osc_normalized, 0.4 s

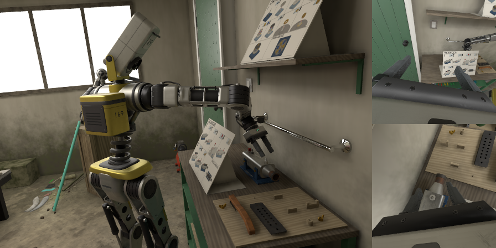R 352 -555 157, -19 -57 -80, -95 33 0, 61. L 403 257 518, 51 -80 -30, -86 -49 -14, 110. Base. Camera -710 -820 552, 82 53 -21, 53 -84 -9

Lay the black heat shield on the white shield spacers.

[-0.471, -0.232, -0.090, 0.003, 0.003, -0.320, -0.20, 0.000, 0.000, 0.000, 0.000, 0.000, 0.000, -1.00, 0.000, 0.000, 0.000]
